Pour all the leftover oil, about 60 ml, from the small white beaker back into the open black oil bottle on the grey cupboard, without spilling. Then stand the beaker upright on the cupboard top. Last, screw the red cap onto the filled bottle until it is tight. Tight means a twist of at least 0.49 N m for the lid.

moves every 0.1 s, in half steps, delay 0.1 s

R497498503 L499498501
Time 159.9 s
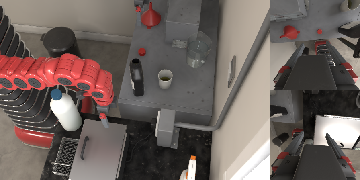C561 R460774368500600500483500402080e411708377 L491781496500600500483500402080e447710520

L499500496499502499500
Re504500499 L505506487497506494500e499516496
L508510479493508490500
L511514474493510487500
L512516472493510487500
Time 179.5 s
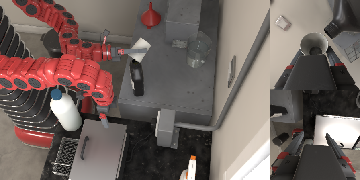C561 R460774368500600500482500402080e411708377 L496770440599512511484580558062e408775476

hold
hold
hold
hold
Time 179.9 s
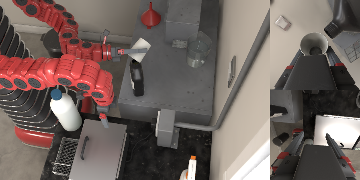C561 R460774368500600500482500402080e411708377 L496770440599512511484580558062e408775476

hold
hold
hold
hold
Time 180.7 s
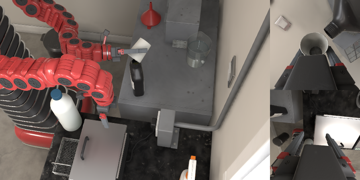C561 R460774368500600500482500402080e411708377 L496770440599512511484580558062e408775476

hold
hold
hold
hold
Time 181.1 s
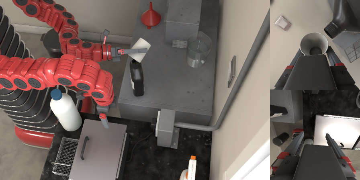C561 R460774368500600500483500402080e411708377 L496770440599512511484580558062e408775476

hold
hold
hold
hold
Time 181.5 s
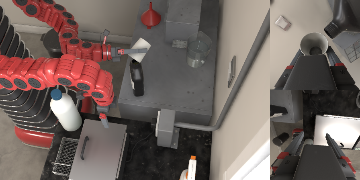C561 R460774368500600500482500402080e411708377 L496770440599512511484580558062e408775476

hold
hold
hold
hold
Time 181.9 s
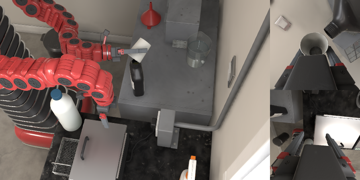C561 R460774368500600500482500402080e411708377 L496770440599512511484580558062e408775476

hold
hold
hold
hold
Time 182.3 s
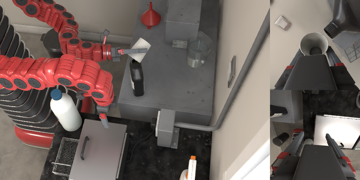C561 R460774368500600500482500402080e411708377 L496770440599512511484580558062e408775476

hold
hold
hold
hold
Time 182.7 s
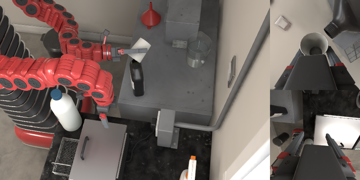C561 R460774368500600500482500402080e411708377 L496770440599512511484580558062e408775476

hold
hold
hold
hold
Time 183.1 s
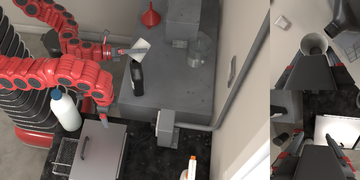C561 R460774368500600500482500402080e411708377 L496770440599512511484580558062e408775476

hold
hold
hold
hold
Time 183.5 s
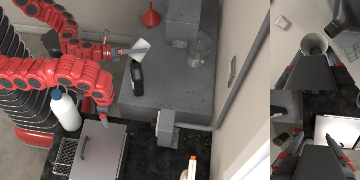C561 R460774368500600500483500402080e411708377 L496770440599512511484580558062e408775476

hold
L498498504
L498498504499500501500
L500498506497500503500
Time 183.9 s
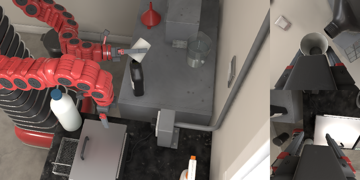C561 R460774368500600500482500402080e411708377 L496770440599512511484580558062e408775476

L500500506496500504500
L500500506494500505500
L498502504493500507500
L501502504491500508500
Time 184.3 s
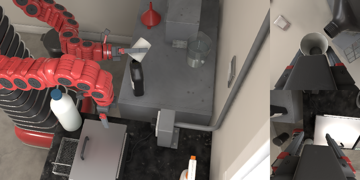C561 R460774368500600500483500402080e411708377 L496770441598515511481581556062e408774477

L501504507488500511500
L502508509481500515500
L504512510475500520500
L507514510471500524500
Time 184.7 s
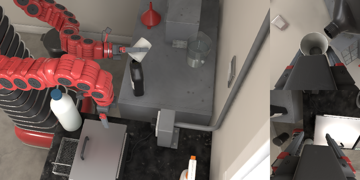C561 R460774368500600500482500402080e411708377 L497771441597521510477583551062e409773477

L507512510468500527500
L505512509465500530500
L505512512463500531500
L504512510463500531500
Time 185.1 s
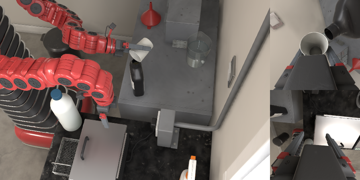C561 R460774368500600500483500402080e411708377 L498774443593537504464586535062e413771479

L504508510463500528500
L505508512463500528500
L505508512463500531500
L507508513463500531500
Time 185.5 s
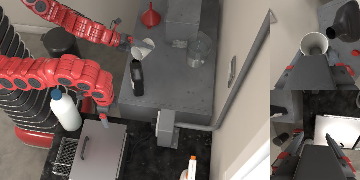C561 R460774368500600500483500402080e411708377 L499776444585553495449584517062e418768481

L507506513463500531500
L508506514463500528500
L509508516463500528500
L512522522464496525500
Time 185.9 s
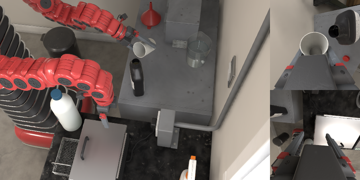C561 R460774368500600500483500402080e411708377 L501778446573566481433574497062e425765487

L516536529462492524500
L520552536462486521500
L524562541462480518500
L527570544462478518500
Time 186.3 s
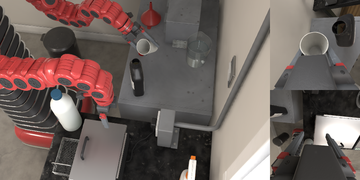C561 R460774368500600500482500402080e411708377 L503783450565570471424563481062e428767492

L526572546464478517500
L526574546463478515500
L528572545463476515500
L528572545461476517500
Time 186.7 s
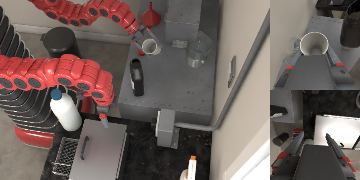C561 R460774368500600500482500402080e411708377 L509798458562569463422546457062e427777501

L529572547461476517500
L528574545461478517500
L526572546464478517500
L526572546464478517500
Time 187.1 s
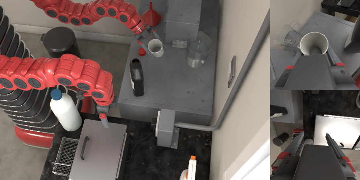C561 R460774368500600500482500402080e411708377 L513809464561567457425529440062e427782506

L525572545465478516500
L522568542468480513500
L520560533474482510500
L510552523
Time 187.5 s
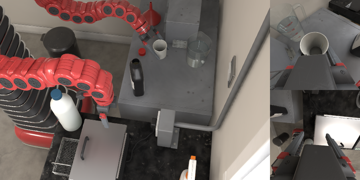C561 R460774368500600500482500402080e411708377 L519822472560563450433506426062e428788514

L507540513491494502500
L500532506
L498518504
hold
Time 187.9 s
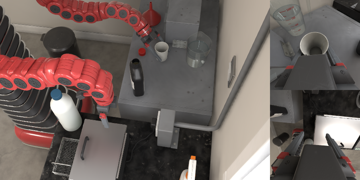C561 R460774368500600500482500402080e411708377 L520830473561561449435500424062e428789515

L499502501
hold
hold
hold
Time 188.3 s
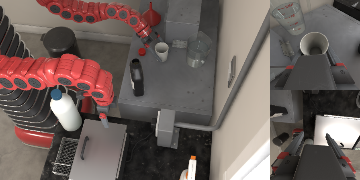C561 R460774368500600500483500402080e411708377 L520831474561561449436501423062e428790515

hold
hold
hold
hold
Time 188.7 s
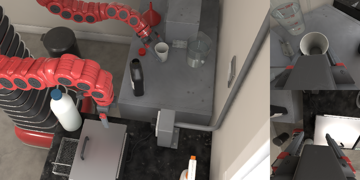C561 R460774368500600500483500402080e411708377 L520831474561561449436501424062e428790515

L499500501
hold
hold
hold
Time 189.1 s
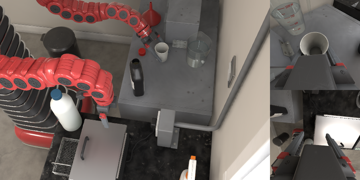C561 R460774368500600500482500402080e411708377 L520831474561561449436501424062e429790515

hold
hold
L499500501500500500518
hold
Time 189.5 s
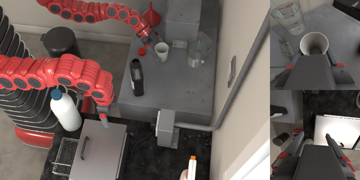C561 R460774368500600500482500402080e411708377 L520831474561561449436501424062e429790515

hold
hold
L496490501
L494478503
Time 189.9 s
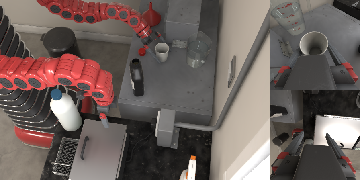C561 R460774368500600500483500402080e411708377 L520831474561561449436500424080e428790515

L491456505
L490428509
L483406508499500499500
L470398503496500496500
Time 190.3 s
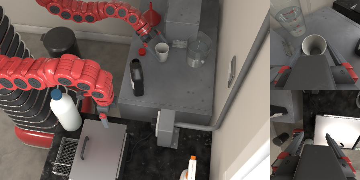C561 R460774368500600500482500402080e411708377 L519825474561561450436501423080e428788515

L456396491493498490495
L440402479492498483500
L426410464491498478500
L416418453488496475495
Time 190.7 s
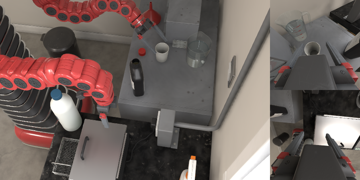C561 R460774368500600500482500402080e411708377 L511806473565556449437503422075e419788513

L412422445487494477495
L410428441487492480495
L413432438489490485495
L416434433492486491495
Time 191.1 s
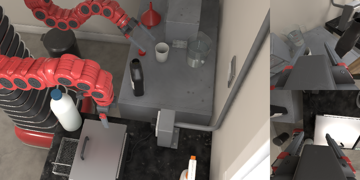C561 R460774368500600500482500402080e411708377 L497793464574543449441506420065e404791504

L417440427496484501495
L420446422498482510500
L427452421502480517500
L434458422505478523500
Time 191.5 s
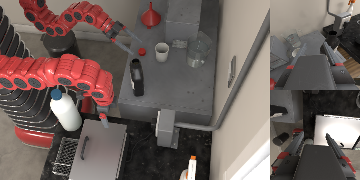C561 R460774368500600500483500402080e411708377 L484784452578543455449504414060e395787490

L446468433505480523500
L458480449505484520500
L474486469504488513500
L485492487502494509500
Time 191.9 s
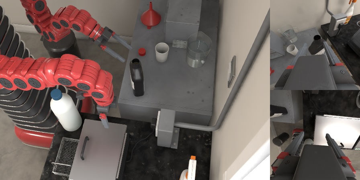C561 R460774367500600500483500402080e411708377 L475779441577554465458501409060e395780478

hold
hold
hold
L499498501
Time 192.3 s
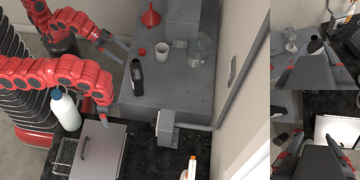C561 R460774368500600500482500402080e411708377 L474779439576556467460500408060e395779476

hold
hold
hold
hold
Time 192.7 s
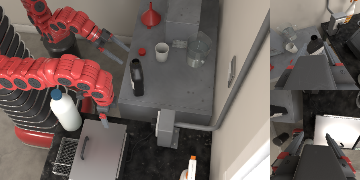C561 R460774368500600500482500402080e411708377 L474779439576556467460500408060e395779476

hold
hold
L498498504
hold
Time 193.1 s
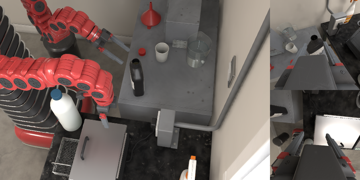C561 R460774368500600500482500402080e411708377 L474779439576556467460500408060e395779476

hold
hold
L506502500
L516510496
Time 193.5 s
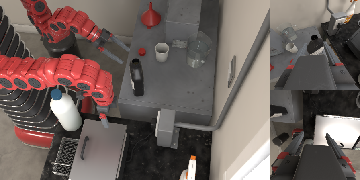C561 R460774368500600500483500402080e411708377 L474779439576556467460500408060e395779476

L534520490
L547528484
L553532481
L549530482
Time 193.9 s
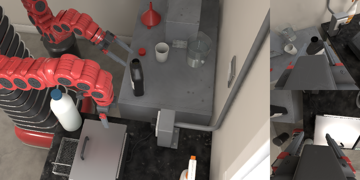C561 R460774368500600500483500402080e411708377 L480783437576556467460500408060e399780475

L537518487
L523512492
L511502498
hold
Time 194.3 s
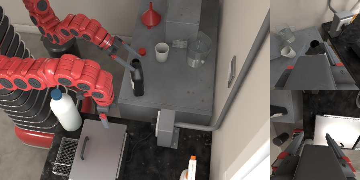C561 R460774368500600500482500402080e411708377 L487786434576556467460500408060e402780475

hold
L499498501500500500495
hold
hold
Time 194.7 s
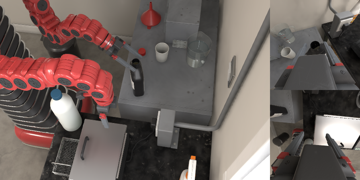C561 R460774368500600500482500402080e411708377 L487786434576556467460500408060e402780475

L498498504500500500495
hold
L498498504500500500495
hold
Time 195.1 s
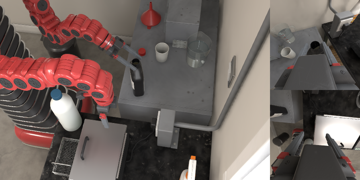C561 R460774368500600500483500402080e411708377 L487786434576556467460500408045e402780475

L499498501499500499495
hold
L499498501500500500495
L497496503
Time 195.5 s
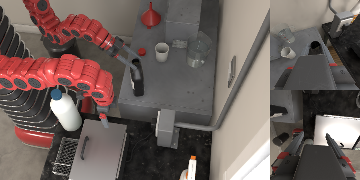C561 R460774368500600500483500402080e411708377 L487786434576556467460500408035e402780475

L498496504500500500495
hold
hold
hold
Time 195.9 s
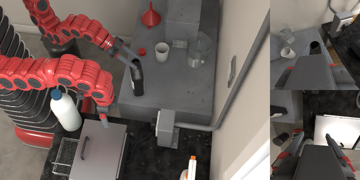C561 R460774368500600500482500402080e411708377 L487786434576556467460500408034e402780475

L497498503500500500495
hold
hold
L498492504
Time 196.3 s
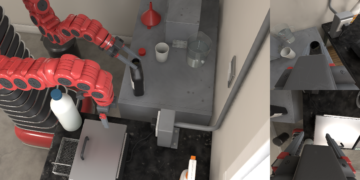C561 R460774368500600500482500402080e411708377 L487786434576556467460500408034e402780475

L498488504
L501480507500506500500
L504474513499512499500
L505474523497522497500
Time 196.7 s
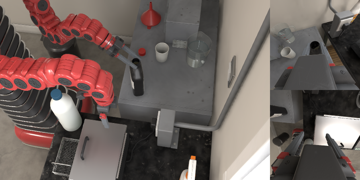C561 R460774368500600500483500402080e411708377 L487786435574557466458500409034e403779476

L507480531499532496500
L508486539500540497500
L510486543500544497500
L509490546501544499500
